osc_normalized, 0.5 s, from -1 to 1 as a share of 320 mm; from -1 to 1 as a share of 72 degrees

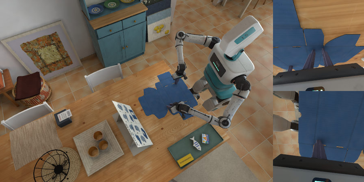R 387 -113 15, 0 0 -100, 99 15 0, 0. L 541 119 20, 20 -54 -82, 94 35 0, 30. Base. Camera 976 693 1429, -10 -49 -86, -97 22 -1

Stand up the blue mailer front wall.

[0.059, 0.020, 0.000, -0.002, 0.004, -0.108, 1.00, 0.154, -0.058, 0.000, 0.001, 0.000, -0.113, 0.54, 0.000, 0.000, 0.000]
